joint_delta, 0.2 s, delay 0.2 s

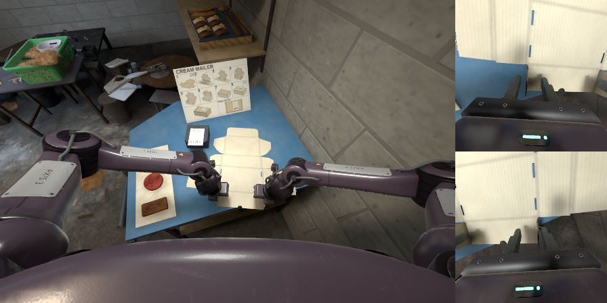R joints 58 49 -101 109 -48 -36 141, 371 -150 52, 19 9 -98, -7 -99 -10, 42. L joints 68 26 -111 100 -52 -32 152, 383 41 53, 16 -11 -98, -8 -99 10, 42. Torso joints 865. Base. Head 0 56. Camera 127 -1 764, 56 0 -83, 0 -100 0

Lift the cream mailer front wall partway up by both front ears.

R509498341545821273338500 L464500433545644241444500 B500500500 E499500
